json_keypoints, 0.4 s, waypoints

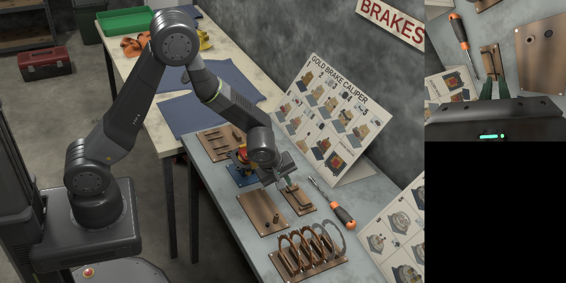R 625 -56 82, 48 9 -87, -87 -3 -48, 13. Base. Camera 196 -799 970, 19 73 -66, 97 -23 2
{"arm": {"points": [567.5, -66.7, 186.3, 639.7, -55.6, 89.6, 610.7, -56.6, 73.5]}, "base": [0.0, 0.0, 0.000]}

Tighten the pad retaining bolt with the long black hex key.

{"arm": {"points": [581.3, -65.1, 158.7, 654.5, -51.9, 63.1, 626.2, -56.9, 46.5]}}
